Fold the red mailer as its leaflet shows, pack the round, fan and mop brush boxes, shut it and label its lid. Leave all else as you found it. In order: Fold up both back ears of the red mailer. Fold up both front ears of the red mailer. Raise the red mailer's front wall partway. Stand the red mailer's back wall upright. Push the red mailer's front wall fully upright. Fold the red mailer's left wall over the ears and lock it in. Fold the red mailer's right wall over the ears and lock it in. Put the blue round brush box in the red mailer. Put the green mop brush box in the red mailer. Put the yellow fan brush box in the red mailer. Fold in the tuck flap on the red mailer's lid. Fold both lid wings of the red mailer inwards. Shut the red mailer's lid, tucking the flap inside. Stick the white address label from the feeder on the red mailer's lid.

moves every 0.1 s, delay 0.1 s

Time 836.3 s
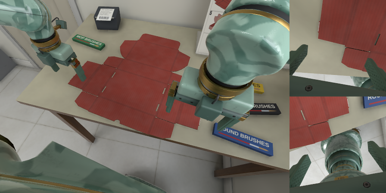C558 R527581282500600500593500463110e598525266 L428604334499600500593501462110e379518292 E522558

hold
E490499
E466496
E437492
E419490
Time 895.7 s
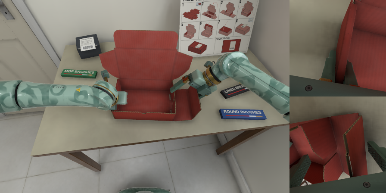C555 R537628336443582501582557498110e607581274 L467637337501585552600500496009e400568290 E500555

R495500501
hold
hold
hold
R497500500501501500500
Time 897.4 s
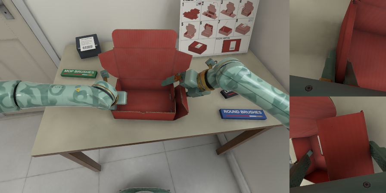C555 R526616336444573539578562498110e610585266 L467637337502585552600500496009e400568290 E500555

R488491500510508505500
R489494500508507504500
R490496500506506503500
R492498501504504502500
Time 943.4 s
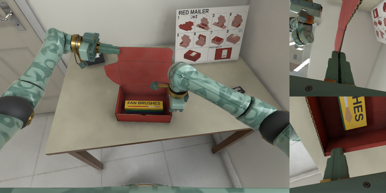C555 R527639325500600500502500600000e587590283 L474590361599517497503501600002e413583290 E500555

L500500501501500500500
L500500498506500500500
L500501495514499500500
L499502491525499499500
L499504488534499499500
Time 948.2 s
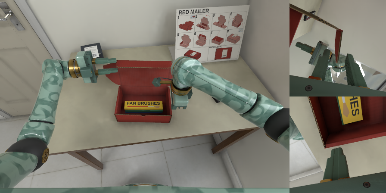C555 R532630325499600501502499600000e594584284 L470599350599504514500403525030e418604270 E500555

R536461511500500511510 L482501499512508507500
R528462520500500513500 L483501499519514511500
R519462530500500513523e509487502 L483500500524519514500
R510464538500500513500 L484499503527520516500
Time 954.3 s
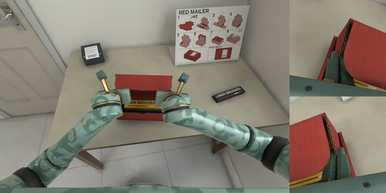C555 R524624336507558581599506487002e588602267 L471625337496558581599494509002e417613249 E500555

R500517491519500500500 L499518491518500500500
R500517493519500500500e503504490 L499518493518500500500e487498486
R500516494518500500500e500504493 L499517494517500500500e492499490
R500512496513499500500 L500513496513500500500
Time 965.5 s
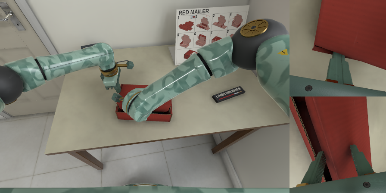C555 R496633330503586551504449586056e554545307 L467640351511599499497500400000e414566299 E500555

R500504492480500501512
R500506490480500501500
R499506489481500501511
R499507490481500501500
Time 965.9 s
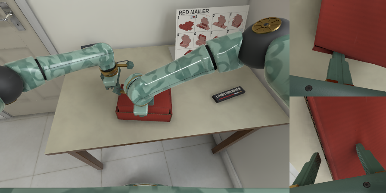C555 R495635326502597525505475597080e557546308 L467640351511599499497500400000e414566299 E500555

R499507492483500501504
R500508495487500501500e500508499
R500509497491500501500
R500509499495500500500
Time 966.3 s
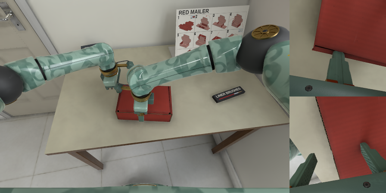C555 R495638324500600506505494600084e558550307 L467641351511599499497500400000e414566299 E500555

R500508500
R500505500
hold
hold
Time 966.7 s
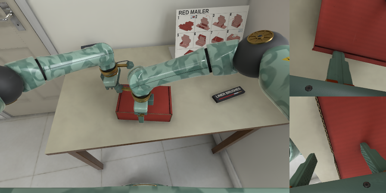C555 R495640324500600505505495600084e557551307 L467641351511599499497500400000e414566299 E500555

R501488500 L500500499
R506476498 L500494499
R525473492499499500500 L497485500
R546478485498499500478 L493478502502500500500
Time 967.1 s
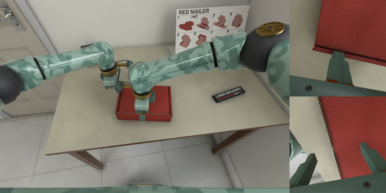C555 R500633322500600504504496600084e563545307 L466638350511599499497499400000e413565299 E500555

R558484481498499500500 L487481509514498499500
R560489479499498500460 L482486516526496497507
R560491478498498500465 L477490518532495496500
R559491479498499499461 L476490519535495497511
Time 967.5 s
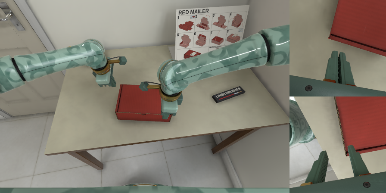C555 R524627314499600502502498600027e588539302 L459631356513594530502530405004e399563293 E500555

R555492481498499499500 L476490519536495499500
R547494484 L476490518536495500509
R534496488499499500500e528493480 L474489518536495501500
R521497493e516496487 L474488518536495502509
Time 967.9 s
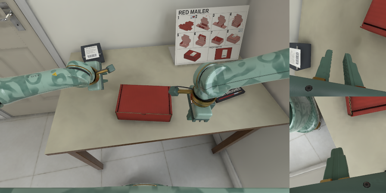C555 R543624307499600501500499600000e606536291 L448627364510566574507574433022e388571281 E500555

R510499497 L473488517536495503500
R504500499 L472488515536494504505
L473488514534494505500e506526483
L474489512530495506500e509520491
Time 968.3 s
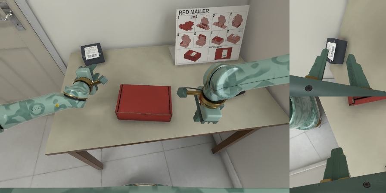C555 R546624306499600501500499600000e609535290 L438622371501522597506597477036e387582272 E500555

L477491510519497504500
L481495508
L486497506502499501500
L491498503
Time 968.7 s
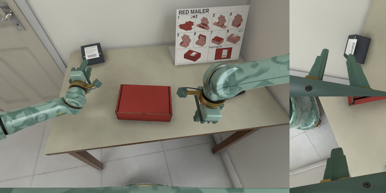C555 R546624306500600501500499600000e609535290 L430619374499506600502600494036e388584270 E500555

L496499501500500500500
hold
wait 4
R500501499
hold
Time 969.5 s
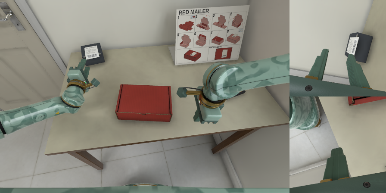C555 R546624306500600501500499600000e608535290 L429619375499506600502600494036e387583270 E500555

hold
R500499500
hold
B501501500
B505502499
B510505498
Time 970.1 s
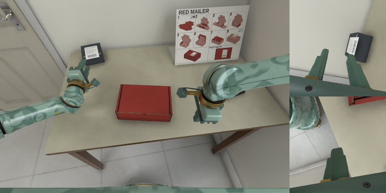C555 R546624306500600501500499600000e608535290 L429619375499506600502600494036e387583271 E500555

B514507498
B518509498
B522511497
B525512496
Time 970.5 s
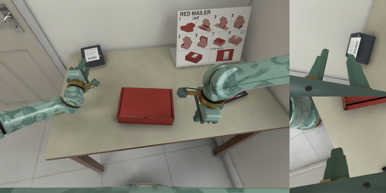C555 R546624306500600501500499600000e608535291 L429619375499506600502600494036e387583272 E500555

B526513496
B526513496
B525512496
B523511496
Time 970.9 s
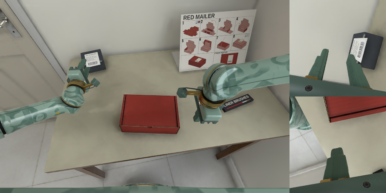C555 R546624306500600501500499600000e608535291 L429619375499506600502600494036e387583272 E500555

B520510497
B516508498
B511506498
B506503499
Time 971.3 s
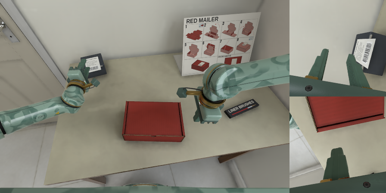C555 R546624306500600500500500600000e608535290 L429619374499506600502600494036e387583270 E500555

hold
hold
hold
L500500500
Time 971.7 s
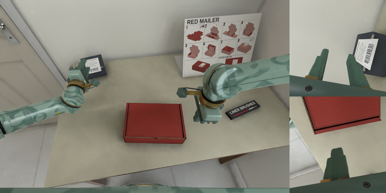C555 R546624306500600501500499600000e608535290 L429619375499506600502600494036e387583270 E500555

hold
hold
hold
L500508499
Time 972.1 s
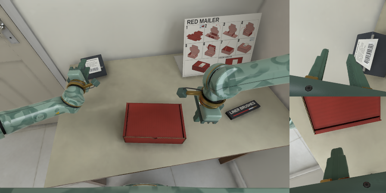C555 R546624306500600501500499600000e608535290 L429619375499506600502600494036e387583270 E500555

L500517499
L501528499
L501534500
L501535501
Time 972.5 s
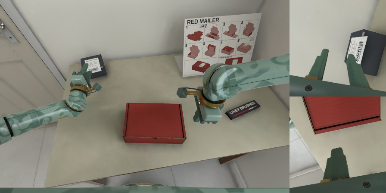C555 R546624306500600501500499600000e608535290 L429630375499505600502600495036e392588271 E500555

L500530502
L500520502
L500512502
L500506501
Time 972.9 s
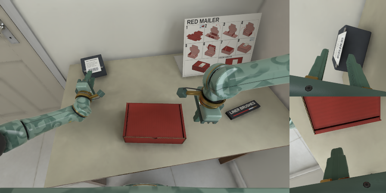C555 R546624306500600501500499600000e608535290 L429639376499505600502600495036e398593272 E500555

L500502500500501500500
hold
hold
hold
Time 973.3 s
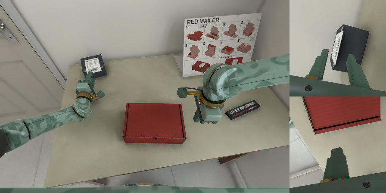C555 R546624306500600501500499600000e608535290 L429640376500506600502600494036e399593272 E500555

hold
hold
L499498500
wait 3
L501501506
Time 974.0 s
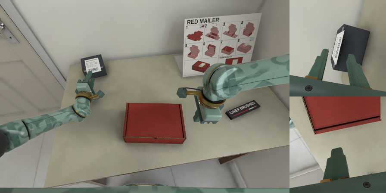C555 R546624306500600501500499600000e608535290 L429639376500505600502600495036e398593272 E500555

L501502513
L501501520e515497516
L500500522
L500501518
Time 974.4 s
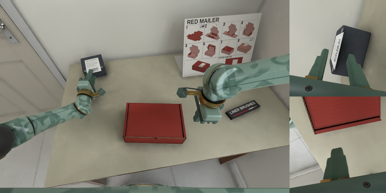C555 R546624306500600501500499600000e608535290 L429640382500505600502600495036e404592277 E500555

L500501510499499500500
hold
L500500501
L500500500
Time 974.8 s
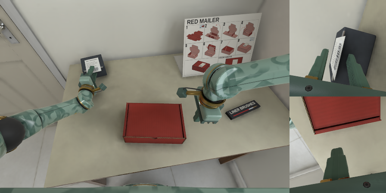C555 R546624306500600501500499600000e608535290 L429640386499506600502600494036e407592279 E500555

L500499500500500500464
hold
hold
hold
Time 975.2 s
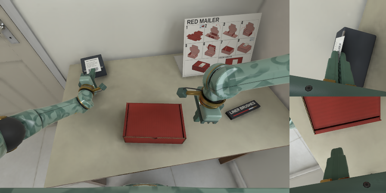C555 R546624306500600501500499600000e608535290 L429640387499506600502600494000e407592279 E500555

hold
hold
L500498500
L500494500
L500486501
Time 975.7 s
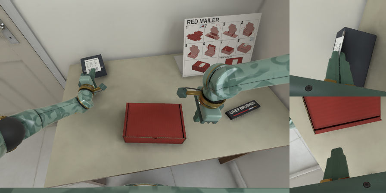C555 R546624306500600501500499600000e608535290 L429640386499506600502600494000e406591279 E500555

L499479502
L499474502
L500471501
L500471499501501500500
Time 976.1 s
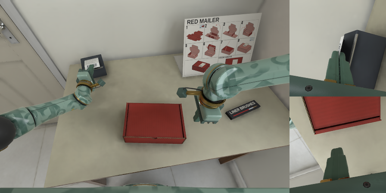C555 R546624306500600501500499600000e608535290 L429631387499506600502600494000e400588278 E500555

L500473498
L501480497
L501487498
L501494499
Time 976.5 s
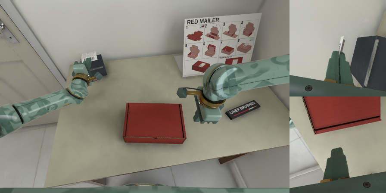C555 R546624306500600501500499600000e609535290 L429621386500506600502600494000e395585277 E500555

hold
hold
B499500500
B491499503
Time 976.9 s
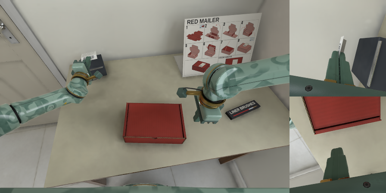C555 R546624306500600501500499600000e608535289 L429620386500506600502600494000e395584277 E500555

L500499499 B477496509
B462493514
B452491518
B447491520
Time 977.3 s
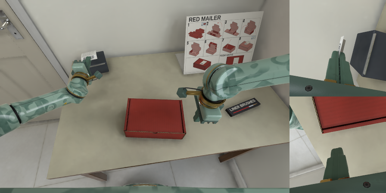C555 R546624306500600500500500600000e609535287 L429621386500506600502600494000e395584273 E500555

B448491520
B455492517
B467494512
B484497506
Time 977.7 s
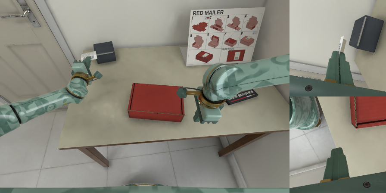C555 R546624307500600501500499600000e609536289 L429620387500505600502600495000e395585276 E500555

hold
hold
hold
hold
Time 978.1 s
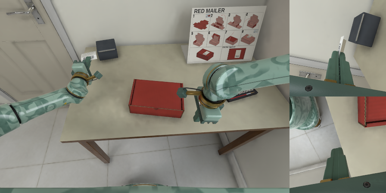C555 R546624306500600500500500600000e609535289 L429621386500506600502600494000e395584276 E500555

hold
hold
R495500511500501500500 L510500495499503500500
R490499523 L523499488499505500500
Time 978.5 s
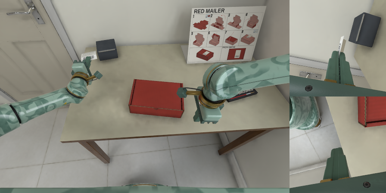C555 R546624307500600500500500600000e608535290 L429620386500506600502600494000e394584277 E500555

R485499537500502500500 L536500480499506500500
R481499547500503500500 L545501476499506500500
R479499552500503500500 L549501474499507500500e506507498
R479499552501503500500 L550500474499507499500e508507500
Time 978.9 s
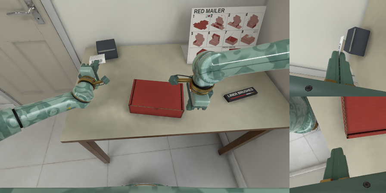C555 R539624324500600500504500600000e596537298 L446621378509508599501600492000e395587275 E500555

R479498553501503500500 L550500473499506499500e511509500
R479499551501503500500 L550500473499506500500e514511500
R481498548501503500500 L550500474499507500500e515511501
R484499541501503500500 L549500474499507500500e517512501
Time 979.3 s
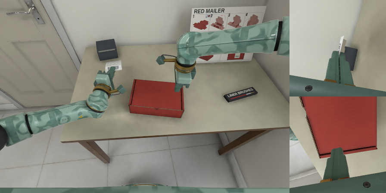C555 R530624345500600500508500600000e580541304 L467621366518509598501600490000e401592275 E500555

R488499529 L549500473499506500500e519512501
R493499518 L550500473499506500500e522511501
R498500508 L550500473499507499500e523511501
L549500473499507499500e524511501
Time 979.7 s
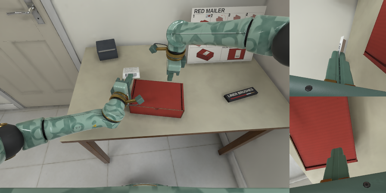C555 R526623357500600500510500599000e572544306 L488621355527511596500599488000e410597276 E500555

L549500473499507500500e527511501
R500499500 L548501474499506500500e528510500
L543505476499506500500
L535510480499506500500
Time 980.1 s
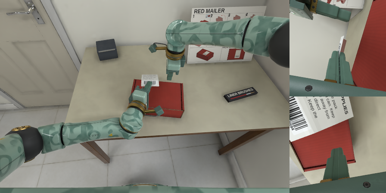C555 R526623357500600500510500599000e572544306 L509622344536512592500599487000e422601276 E500555

L520512489499507500500
L508512495499507499500
L501508499
hold
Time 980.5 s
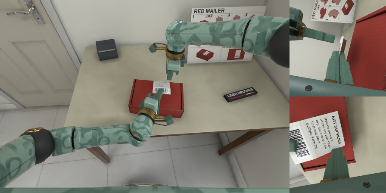C555 R526623357500600501510499599000e572544306 L516627340544513589499599486000e424602275 E500555

hold
hold
L498501497
L497503494
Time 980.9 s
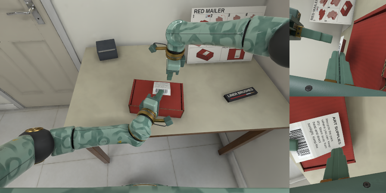C555 R526623357500600501510499599000e572544306 L516627340544513589499599486000e424602275 E500555

L498508494
R499500499 L500512497
R496503499 L500512498
R493507499 L500510497
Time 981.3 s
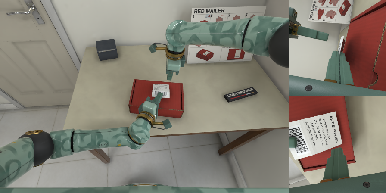C555 R525624357500600501510499599000e571544306 L516631338544513589499599486000e424603273 E500555

R489511500 L500510496e503501499
R486515500 L499510496e503501499
R487519499 L499509496e502502498
R491521499 L500509496
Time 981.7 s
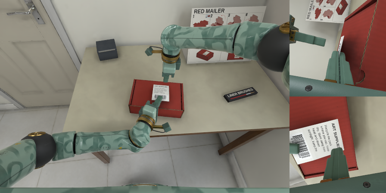C555 R520629357500600500510500599000e566549307 L516636337544513589499599486000e425604273 E500555

R496519499 L500505497
R499515500
R500511500
R500509499
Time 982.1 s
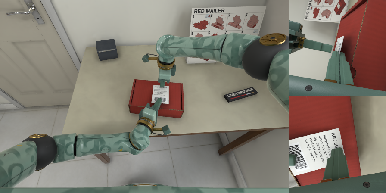C555 R519637357500600500510500599000e563554306 L516637336545513589499599486000e425604272 E500555

R500507500 L500499500500499500500
R500506500
R500506499
hold
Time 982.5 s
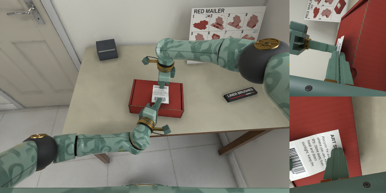C555 R519639357500600501510499599000e562555306 L516637336544513589499599486000e425604272 E500555

hold
L500499499499500499510
L500497499499500499509
L499496499
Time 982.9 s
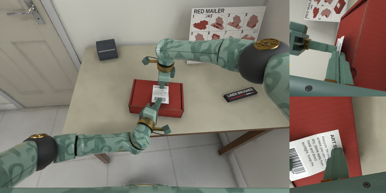C555 R519639357500600501510499599000e562555306 L516637336544514589499599485010e425604272 E500555

L499496498500500500504
L494496489
L488495479
L480491470
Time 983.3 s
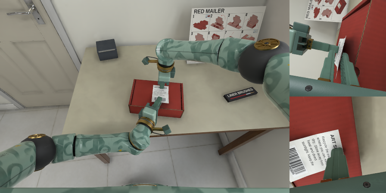C555 R519639357500600501510499599000e562555306 L514635333544514589498599485012e421605270 E500555

L473486466e466499484
L467482475
R500504499 L467480488
R500499499 L474484497
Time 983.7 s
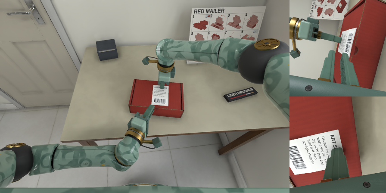C555 R519639357500600501510499599000e562555306 L502629321544514589498599485012e407603265 E500555

R499493497 L484490500
R498491482 L493495500
R498493468e521482501 L498498499501500500500
R498501474 L500499499
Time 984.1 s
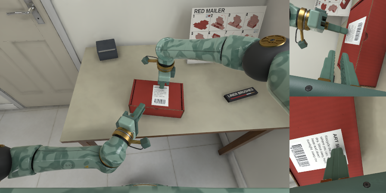C555 R518637352500600501510499599000e568551306 L496625320544514589499599485012e402601263 E500555

R499507490
R500510499
R500509500
R500505499
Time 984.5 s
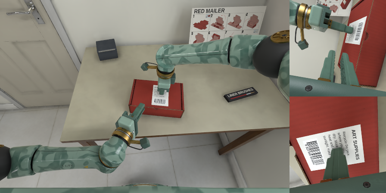C555 R518639348500600501510499599000e568552306 L496625320544514589499599485012e402601263 E500555

R500504499
R500499499
R500493496
R498491480
